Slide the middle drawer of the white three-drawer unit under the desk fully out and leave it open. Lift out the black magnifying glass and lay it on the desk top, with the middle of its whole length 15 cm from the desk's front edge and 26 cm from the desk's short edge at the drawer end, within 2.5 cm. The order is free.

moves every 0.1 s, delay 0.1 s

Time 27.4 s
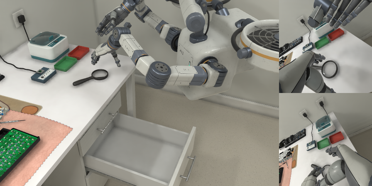C539 R453656560456550425436541565096t515488623i521606624m504606625r487607622l472604602e502666631 L457686539504599515592503460096t515512623i521394624m504394625r487393622l473399604e511658464

L506496497
hold
hold
hold
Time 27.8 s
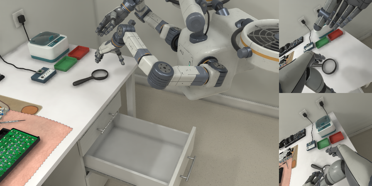C539 R453657560456550425436542565096t515488623i521606624m504606625r487607622l472604602e502666631 L461684537504599515592502460096t515512623i521394624m504394625r487393622l473399604e513656462

hold
hold
hold
hold
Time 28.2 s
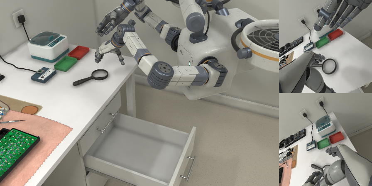C539 R453657560456550425436542565096t515488623i521606624m504606625r487607622l472604602e502666630 L461684537505599515592502460096t515512623i521394624m504394625r487393622l473399604e512656462

hold
hold
